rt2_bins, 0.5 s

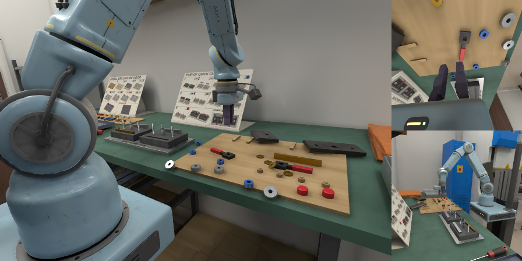R 492 -75 118, 1 0 -100, -100 -1 -1, 17. Base. Camera -61 -343 267, 79 55 -28, 56 -83 -6

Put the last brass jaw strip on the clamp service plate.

0 138 36 128 128 128 128 193 128 128 128
